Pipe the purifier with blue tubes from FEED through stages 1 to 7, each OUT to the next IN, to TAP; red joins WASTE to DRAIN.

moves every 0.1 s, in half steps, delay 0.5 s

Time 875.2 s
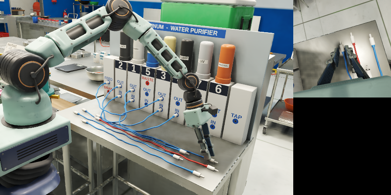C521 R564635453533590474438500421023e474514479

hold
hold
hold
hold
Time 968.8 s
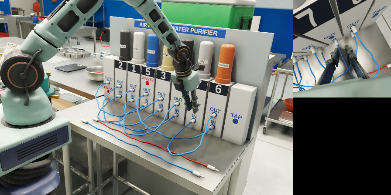C521 R553607499534590527562500422022e472487447

R491518434499538502500
R493522431499538502500
R492522432498536499500
R492522432498538499500
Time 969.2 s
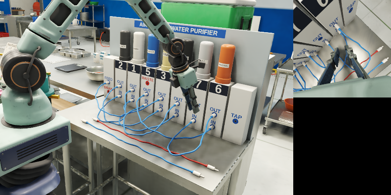C521 R551602485539590517538501408022e463481449

R493522431500538500500
R493522431499538502500
R493522431499538502500
R493522435498536499500
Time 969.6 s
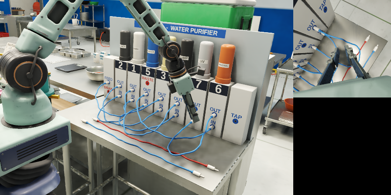C521 R549606471542591505511500401022e459480453

R492524432498536499500
R493528435500538500500
R496532438500538500500
R496540445500536500500
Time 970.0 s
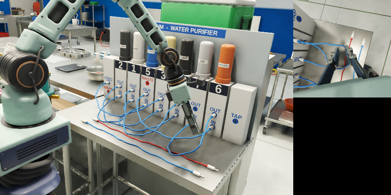C521 R548610458542591494486500401022e458482458

R496542455498532499500
R497546469498522499500
R499544485
R498528493500502500500
